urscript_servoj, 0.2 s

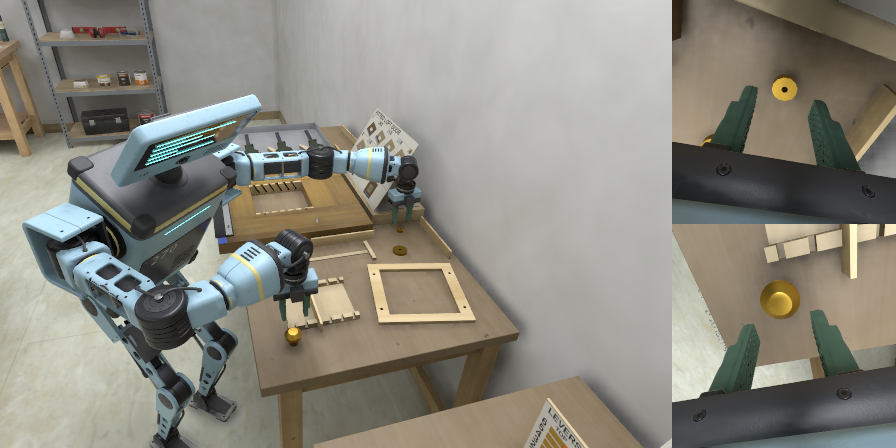R joints 121 14 -85 88 90 -95 -60, 514 -15 911, 0 0 -100, 71 71 0, 46. L joints 117 53 -88 31 90 -88 117, 569 644 858, 0 -1 -100, 65 76 0, 46. Torso joints 358. Base. Camera 957 -700 1712, -37 75 -54, 89 46 4
servoj([2.1056, 0.2379, -1.4836, 1.5372, 1.5735, -1.6600, -1.0540]) # right
rq_move(148) # right
servoj([2.0483, 0.9269, -1.5428, 0.5341, 1.5745, -1.5357, 2.0363]) # left
rq_move(148) # left
set_torso([0.358])
set_base([0.000, 0.000, 0.0000])

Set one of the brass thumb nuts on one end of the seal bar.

servoj([2.0046, 0.9038, -1.5292, 0.4961, 1.5797, -1.5000, 2.0296]) # left
set_base([0.000, 0.000, 0.0001])
